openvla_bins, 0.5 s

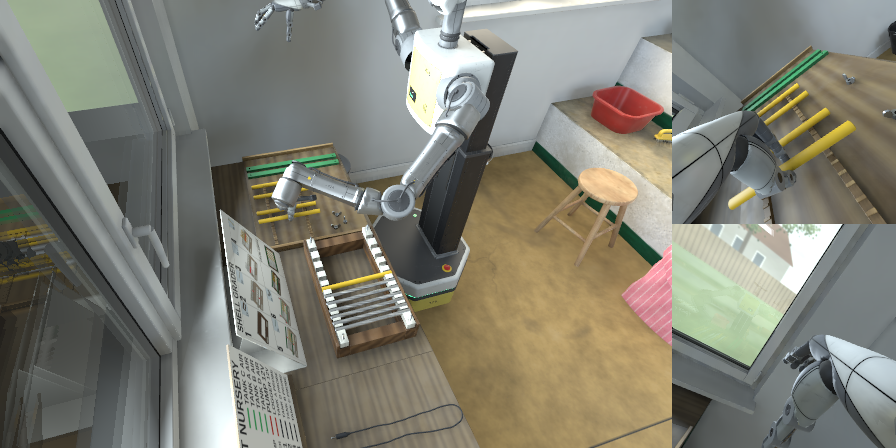R -234 -720 1511, -42 71 57, -90 -22 -39, 104, tips 9 -10 133, 25 112 135, 7 113 135, -11 113 131. L -169 -33 1471, -1 69 73, 27 70 -66, 3, tips 16 -36 134, 17 -63 135, 7 -48 70, -11 -45 61. Base. Camera 1101, 0 -69 -73

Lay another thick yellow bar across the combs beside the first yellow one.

128 128 128 128 128 128 255 128 128 128 128 128 128 128 128 128 128 128 128 160 116 59 122 129 127 0 128 127 128 128 128 128 128 127 127 128 126 127 128 128 128
